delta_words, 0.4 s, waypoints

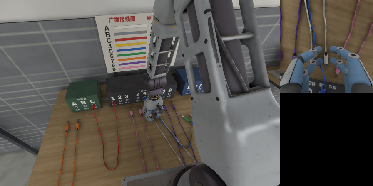R 70 605 397, 3 100 -5, -89 0 -45, 21, tips 18 -19 147, 18 18 147, -18 18 147, -18 -18 146. Base. Head -10 47. Camera 637, 0 73 68, 100 0 0

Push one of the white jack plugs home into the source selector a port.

R right 2 away 1 open 1t500501500i500501500m500501500r500498500
